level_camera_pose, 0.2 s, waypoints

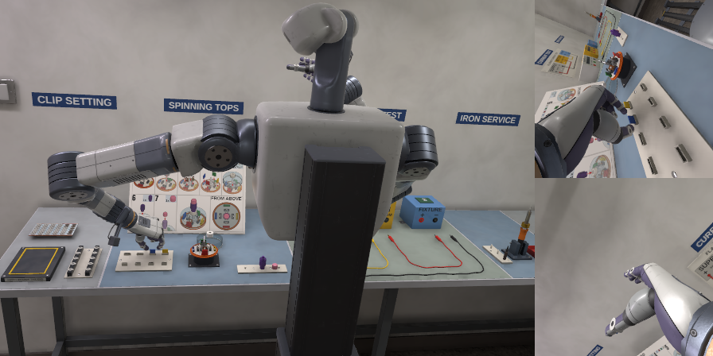R 107 163 1480, -92 -11 39, 40 -8 91, 96, tips 15 -12 123, 21 106 124, 4 106 125, -13 107 122, -28 104 102. L -315 757 1301, -1 89 46, -99 6 -15, 13, tips 15 -27 125, 15 -66 126, 7 -43 74, -10 -40 66, -22 -39 59. Base. Camera 1594, 3 35 94, 100 -8 0
R527541620408489539540492591096t500500500i500500500m500500500r500500500l500500500 L421689575499589546401506485013t500500500i500500500m500500500r500500500l500500500 B500500500

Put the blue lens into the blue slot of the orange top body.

L421691576498589546401506485013m500500499
